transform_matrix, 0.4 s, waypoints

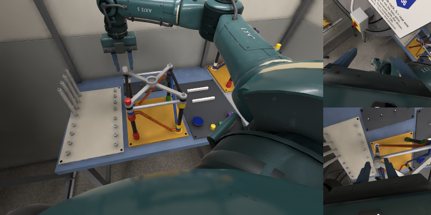R 558 -285 228, 0 0 -100, -51 -86 0, 40. L 108 322 525, 54 -2 -84, 9 -99 8, 110. Base. Head -42 48. Camera 88 -53 554, 50 -45 -74, -67 -74 0
right matrix: 0.861 -0.509 -0.004 0.558 -0.509 -0.861 0.003 -0.285 -0.005 0.000 -1.000 0.228; gripper: 0.040
left matrix: 0.838 0.093 0.537 0.108 0.122 -0.992 -0.019 0.322 0.531 0.081 -0.843 0.525; gripper: 0.110
base: 0.000 0.000 0.000
head: -0.733 0.838

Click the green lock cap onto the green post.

right matrix: 0.866 -0.500 -0.004 0.544 -0.500 -0.866 0.003 -0.292 -0.006 -0.001 -1.000 0.253
left matrix: 0.838 0.092 0.537 0.107 0.121 -0.992 -0.019 0.322 0.532 0.081 -0.843 0.525
base: 0.001 0.000 0.000
head: -0.730 0.838
